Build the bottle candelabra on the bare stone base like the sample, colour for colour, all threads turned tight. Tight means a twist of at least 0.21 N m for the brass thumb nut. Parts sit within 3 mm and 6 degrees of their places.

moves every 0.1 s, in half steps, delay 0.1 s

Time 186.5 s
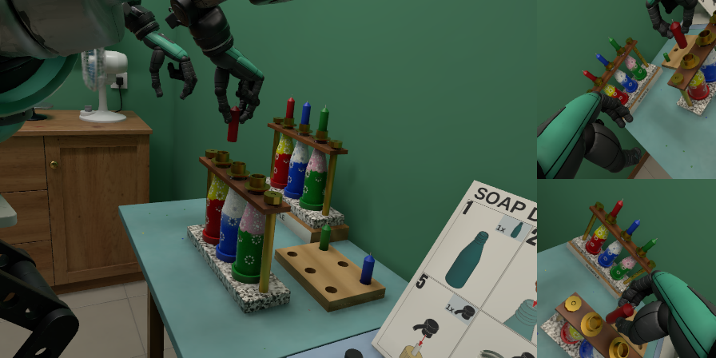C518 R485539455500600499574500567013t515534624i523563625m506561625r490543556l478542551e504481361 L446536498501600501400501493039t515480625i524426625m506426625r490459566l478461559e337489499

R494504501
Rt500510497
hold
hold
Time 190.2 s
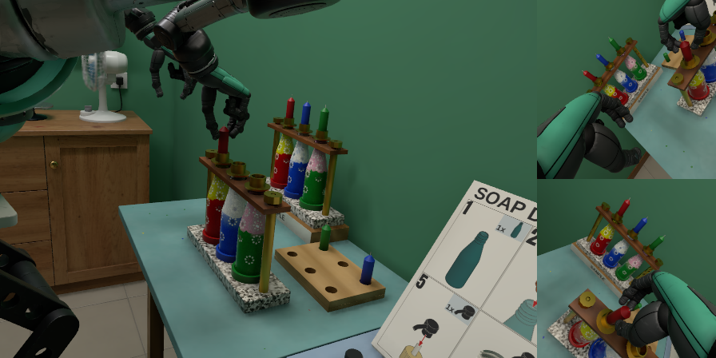C518 R482544455504600505574494567027t514527624i523569625m506568625r490542557l478541552e504483362 L446536498501600501400501493039t515480625i524426625m506426625r490459566l478461559e337489499

R507442496500502500500t501496500r500499504l501498506e494472485
R518452491500504500500r500499507e497482480
R534468487500506500500r500499505l500500503e501490471
R552492479498506500500r500499503l500500502
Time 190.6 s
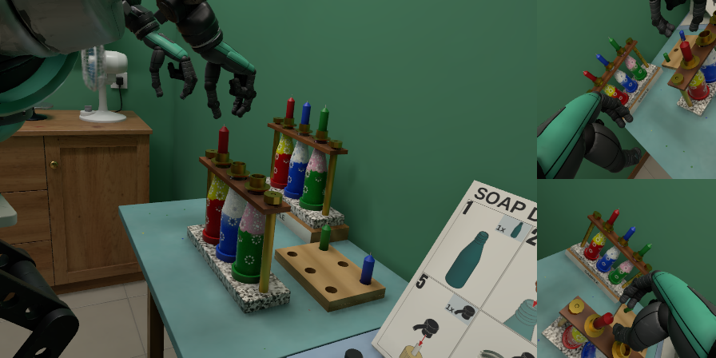C518 R486534454504600505576494565032t515523624i523570625m506570625r490540564l478539558e504479358 L446536498501600501400501493039t515480625i524426625m506426625r490459566l478461559e337489499

R567512473499508502500r500500502
R579532468499510502500
R584544467498510500500l501500501
R586552466498512500500
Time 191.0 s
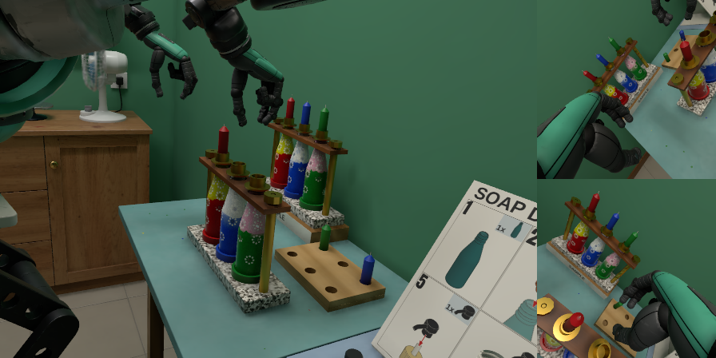C518 R501540447503600504580495560032t515523624i523570625m506570625r490540566l478539559e505485348 L446536498501600501400501493039t515480625i524426625m506426625r490459566l478461559e337489499

R584556467500514502500e504528458
R584558467500514502500e502526467
R584558467498514500500e502524473
R584558467498514500500e502522477
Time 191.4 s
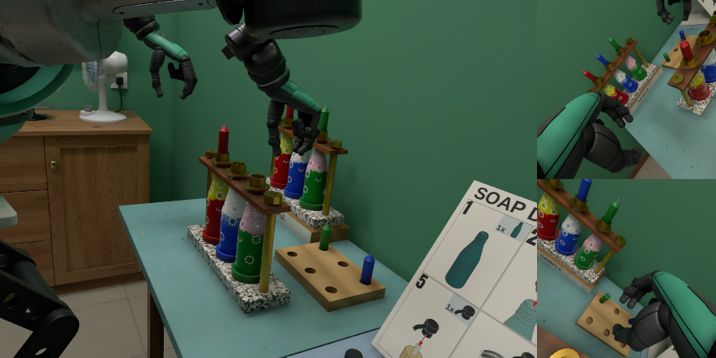C518 R519552440502600503585497552032t515523624i523570625m506570625r490540566l479539559e506490341 L446536498501600501400501493039t515480625i524426625m506426625r490459566l478461559e337489499

R584560467498514500500
R584558467498514500500
R583560467499514502500
R583558467500512502500
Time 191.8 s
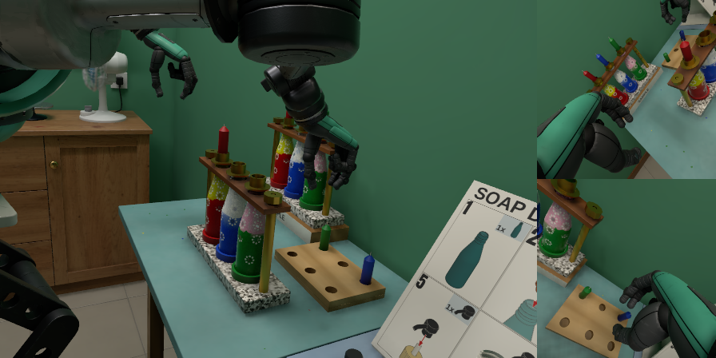C518 R537565433500600501590499543032t515523624i523570625m506570625r490540566l479539559e506496338 L446536498501600501400501493039t515480625i524426625m506426625r490459566l478461559e337489499

R583558467500512500500
R579560468500512500500e502514510
R567560473500510500500e503516514
R547552482500508500500e504518516
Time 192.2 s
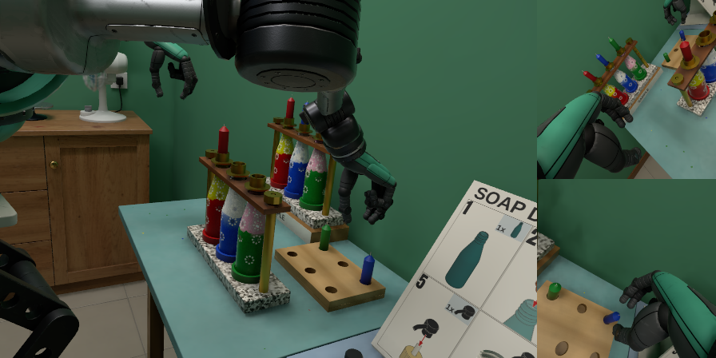C518 R553577426500600501593500536032t515523624i523570625m506570625r490540566l479539559e507499339 L446536498501600501400501493039t515480625i524426625m506426625r490459566l478461559e337489499

R526546489e504520516
R510522498
hold
hold
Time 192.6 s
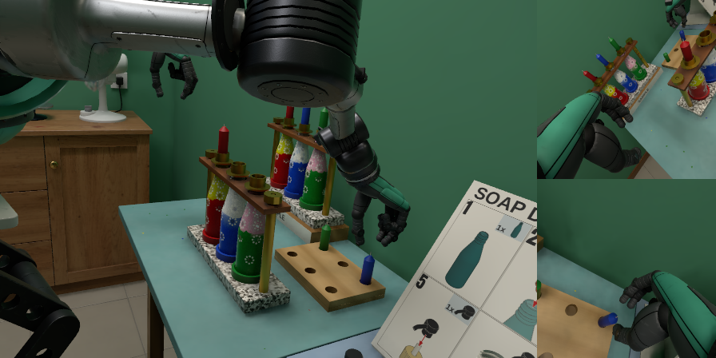C518 R557583425500600501594500534032t515523624i523570625m506570625r490540566l479539559e507502341 L446536498501600501400501493039t515480625i524426625m506426625r490459566l478461559e337489499

R500498500
R502502500
R504518499500502500500
R505536497498502499500
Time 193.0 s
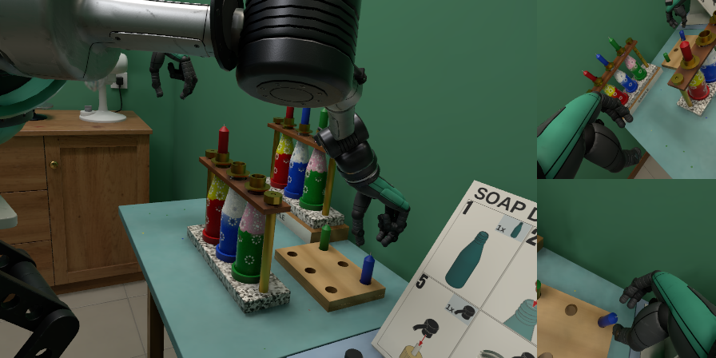C518 R557585425500600501594500534032t515523624i523570625m506570625r490540566l479539559e507502341 L446536498501600501400501493039t515480625i524426625m506426625r490459566l478461559e337489499

R505548497
R502552500
R500544500
R500528498
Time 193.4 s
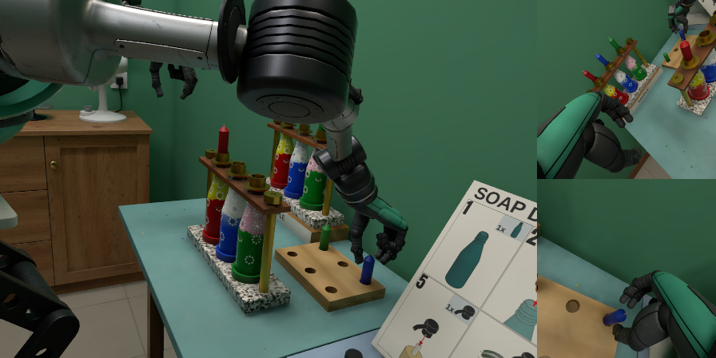C518 R558595424500600499594500533032t515523624i523570625m506570625r490540566l479539559e507507345 L446536498501600501400501493039t515480625i524426625m506426625r490459566l478461559e337490499

R500512500
hold
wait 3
Rt500502500i500499500m501498500
Rt500507500i500493500m501492500
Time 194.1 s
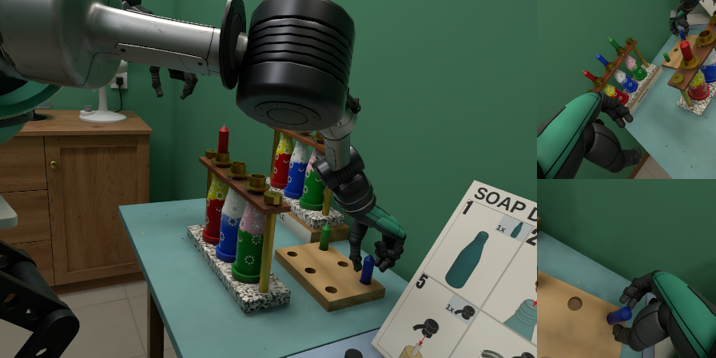C518 R558597424500600499594500533032t515523624i523570625m506570625r490540566l479539559e507508345 L446536498501600501400501493039t515480625i524426625m506426625r490459566l478461559e337489499

Rt500511500i500489500m500489500
Rt500510500i500489500m500490500
Rt500503500i500496500m500495500
Ri500500499m500500499
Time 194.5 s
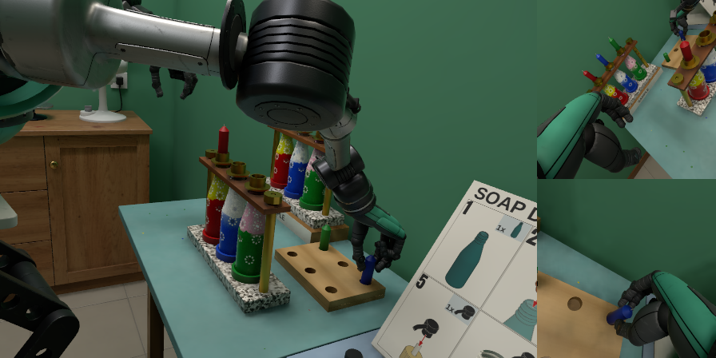C518 R558596424500600500594500533015t515531625i524561626m506560625r490540566l479539559e507507345 L446536498501600501400501493039t515480625i524426625m506426625r490459566l478461559e337489499

Rt501506498i500499499m500499499r500500499l500500499
Rt501511497i499496499m499496498r500500497l500500497
R500498500t501512496i499494499m499495498l501500497
R500486500i499493498m500494498r500500497
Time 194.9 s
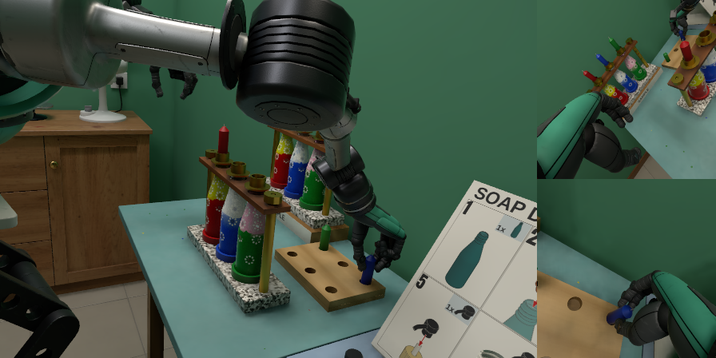C518 R558596424500600499594500533013t515533624i524562625m506560625r490540564l479539558e507507345 L446536498501600501400501493039t515480625i524426625m506426625r490459566l478461559e337490499

R498470500i499492498m500494498r500500497l501501498e500484492
R496450501t501510497l500500498e499474486
R494438499500498500500r500500497l500500498e497470478
R486430501r500500497l500500498
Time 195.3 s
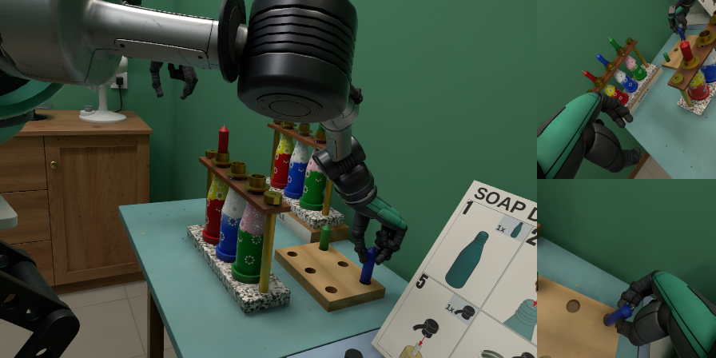C518 R557591424501600500594500533012t515533624i524561625m506559625r490540561l479540555e507505344 L446536498501600501400501493039t515480625i524426625m506426625r490459566l478461559e337489499

R478428503500498500500
R467426506500496502500i499494498r500501497l500501498
R455428509
R443428512498496500500
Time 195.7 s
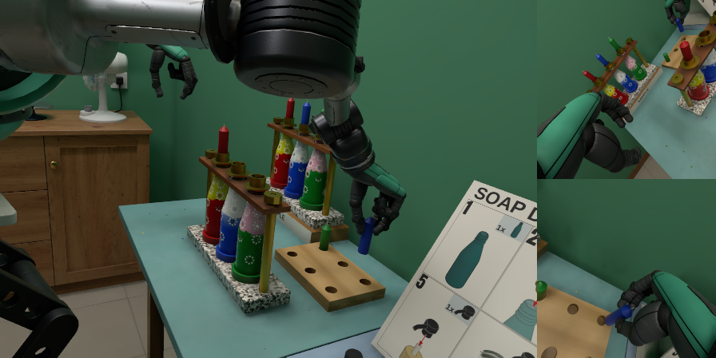C518 R552574425500600500594500535012t515533624i524560625m506559625r490541558l478540553e506499337 L446536498501600501400501493039t515480625i524426625m506426625r490459566l478461559e337489499

R432428515498496500500r500501499l500501499e497472486
R424430517500494500500e496472493
R418438518
R414438519500494500500r499501499
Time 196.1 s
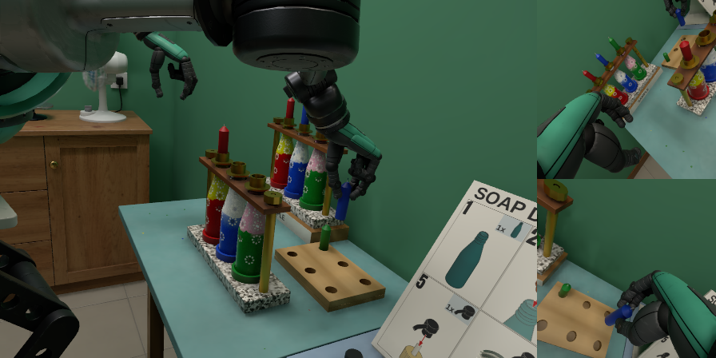C518 R537560429501600500592499538012t515533624i524560625m506559625r490542557l478542551e505494335 L446536498500600501400501493039t515480625i524426625m506426625r490459566l478461559e337489499

R410446518498494500500
R408448519499494502500
R408448521e499470523
R408450521498496500500e499468531
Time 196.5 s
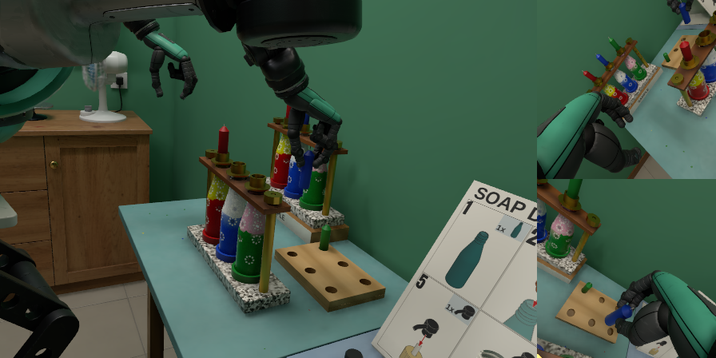C518 R519548433500600500591500542012t515533624i524560625m506559625r489542556l478542551e505489338 L446536498501600501400501493039t515480625i524426625m506426625r490459566l478461559e337489499

R410450520498496500500e498466535
R414458519500496500500e497470538
R424468517500496500500
R443490512
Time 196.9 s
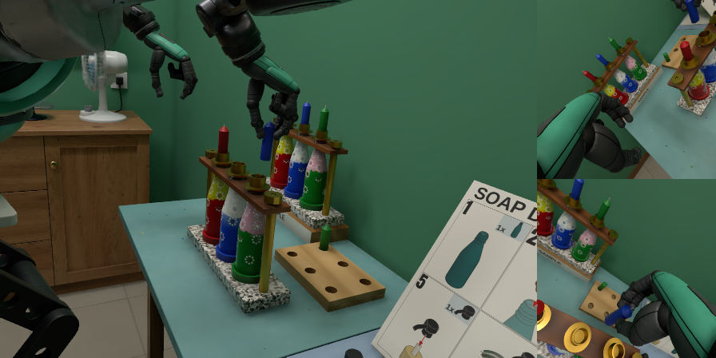C518 R500539437501600500590499544012t515533624i524560625m506559625r489542556l478542551e505483345 L446536498501600501400501493039t515480625i524426625m506426625r490459566l478461559e337489499

R465508509
R484512504
R496506501500498502500t502511497i498493497m500496498
hold
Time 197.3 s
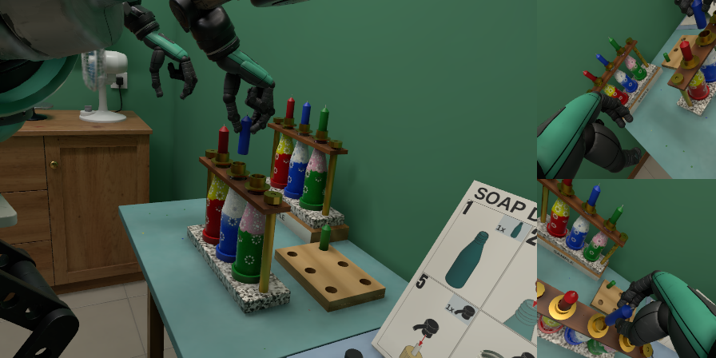C518 R494539439500600499589500545012t515533624i524560625m506559625r489542556l478542551e505482349 L446536498501600501400501493039t515480625i524426625m506426625r490459566l478461559e337489499

hold
hold
R498502499501500498500
R496506499503500497500
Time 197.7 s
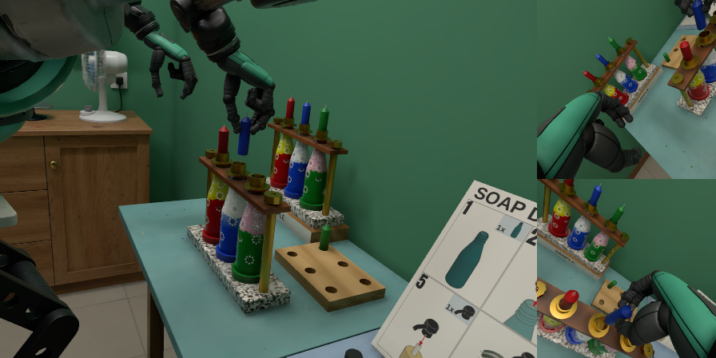C518 R494539439500600500589500546012t515532624i523560625m506559625r489542556l478542551e505483348 L446536498501600501400501493039t515480625i524426625m506426625r490459566l478461559e337489499

R493508498503500497500
R491508498503500495500
R491508498505500495500
R493508498
